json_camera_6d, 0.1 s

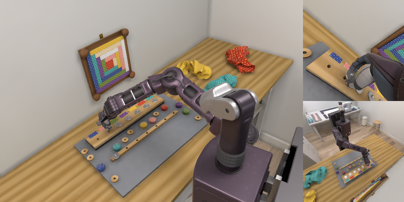R -209 118 1164, 8 76 65, -65 -45 61, 27, tips 12 19 105, 20 59 106, 5 59 105, -9 35 50, -18 34 45. Base. Camera 881, -9 -77 -63
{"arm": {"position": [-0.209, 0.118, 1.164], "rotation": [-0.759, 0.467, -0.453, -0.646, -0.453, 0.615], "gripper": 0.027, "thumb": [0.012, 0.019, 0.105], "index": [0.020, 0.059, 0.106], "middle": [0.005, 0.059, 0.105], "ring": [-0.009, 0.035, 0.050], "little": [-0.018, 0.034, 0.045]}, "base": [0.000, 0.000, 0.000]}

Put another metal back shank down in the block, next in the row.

{"arm": {"position": [-0.208, 0.124, 1.169], "rotation": [-0.760, 0.467, -0.452, -0.645, -0.454, 0.615], "gripper": 0.013, "thumb": [0.013, 0.026, 0.104], "index": [0.020, 0.056, 0.105], "middle": [0.005, 0.055, 0.104], "ring": [-0.009, 0.035, 0.050], "little": [-0.017, 0.034, 0.045]}, "base": [0.000, 0.000, 0.000]}
